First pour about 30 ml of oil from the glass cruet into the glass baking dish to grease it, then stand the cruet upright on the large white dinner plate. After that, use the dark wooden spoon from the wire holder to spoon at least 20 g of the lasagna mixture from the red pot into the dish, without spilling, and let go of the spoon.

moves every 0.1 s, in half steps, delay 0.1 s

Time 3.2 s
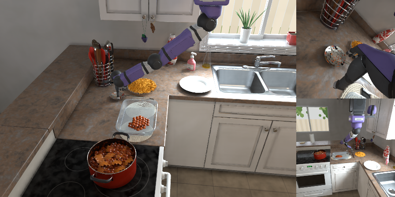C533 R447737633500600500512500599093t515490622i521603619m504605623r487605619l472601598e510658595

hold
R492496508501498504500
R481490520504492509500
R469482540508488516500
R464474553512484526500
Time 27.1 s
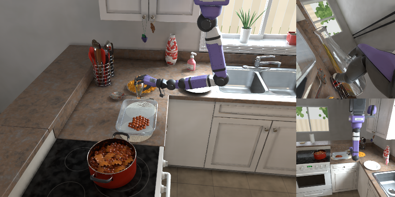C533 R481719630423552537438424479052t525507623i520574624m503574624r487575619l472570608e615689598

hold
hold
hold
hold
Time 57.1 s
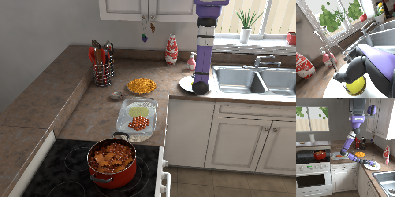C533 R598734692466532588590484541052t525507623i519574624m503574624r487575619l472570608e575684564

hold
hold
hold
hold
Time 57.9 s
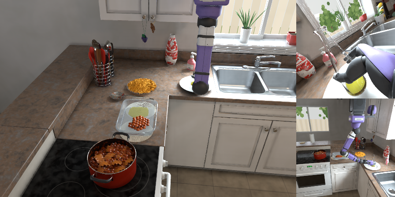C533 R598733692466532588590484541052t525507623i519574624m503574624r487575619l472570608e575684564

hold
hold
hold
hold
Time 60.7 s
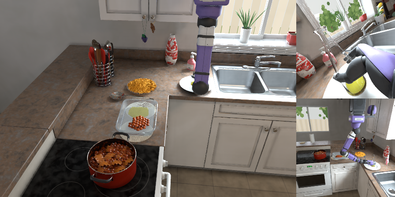C533 R598733692466532588590484541052t525507623i519574624m503574624r487575619l472570608e575684564

hold
hold
R500502500t496528495i501481497m501489497r500497500l500498500
Rt500503500i500498500m500499500r500499500l500499500
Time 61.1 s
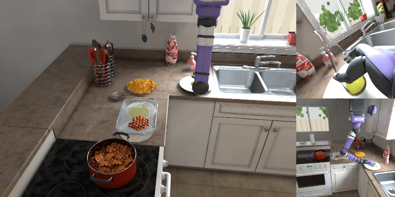C533 R598733692466532588590484541052t525507623i519574624m503574624r487575619l472570608e575684564

Rt500499500i500501500m500501500r500501500l500501500
Rt500498500i499502500m500503500r500503500l500503500
Rt499498499i499502499m500504499r500504500
Rt497496499i500507499m500509499r500507500l500508499
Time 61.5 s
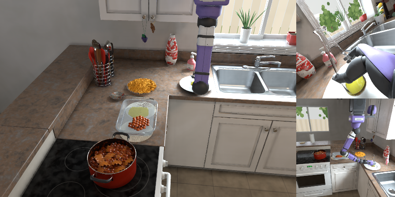C533 R598734692466532589590484541057t526504624i520577624m503576624r487577620l472572608e575684564

Rt492491498i501519497m500514499r500514500l500516497
Rt492486498i502522496m501519499r500518500l500519495
Rt494489499i501520495m501520499r500521500l500519493
Rt496495500i501510497
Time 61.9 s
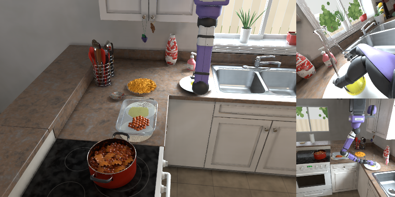C533 R598734692466532588590484541083t519495622i520594621m503591623r487591620l472588605e575684564

Rm500507500l500508496
hold
Rr501500500
Ri500499501
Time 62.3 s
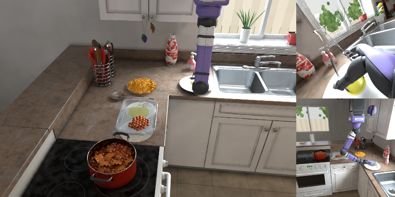C533 R598734692466532588590484541093t515490622i521604618m504605623r487606620l472601599e575684564

hold
hold
hold
hold
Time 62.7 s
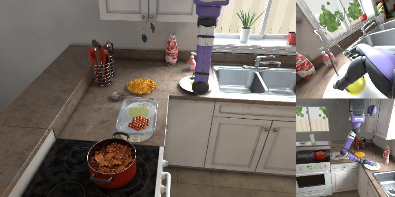C533 R598734692466532588590484541093t515490622i521603619m504605623r488605620l472601599e575684564

hold
hold
R500484494
R500466485498500500500e466484481
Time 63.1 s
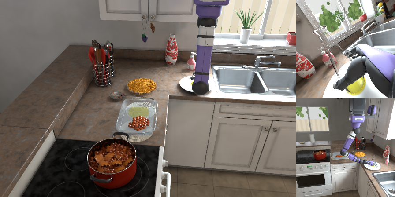C533 R598734692466532588590484541093t515490622i521603619m504605623r488605620l472601599e575684564

R501454478491500502500e449476473
R503448478483502504500e441472473
R508444475474504506500e435472478
R513442474467504506500e424472489
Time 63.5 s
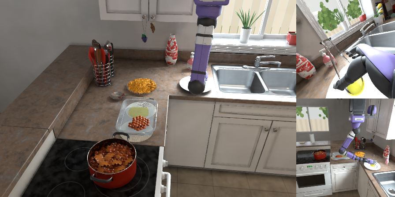C533 R598726688466537587590487541093t515490622i521603619m504605623r488605620l472601599e567680559

R520442470464506503500e411476511
R531444467467510500500e405482534
R545456468474514498500e404492561
R560466474481518495500e418502582
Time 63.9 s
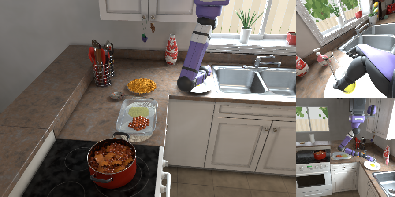C533 R603715681469555578593499538093t515490622i521603619m504605623r488605620l472601599e550675561

R568478482491520496500e436510597
R574486485497520495500
R575492488503520495500
R578494486507520496500
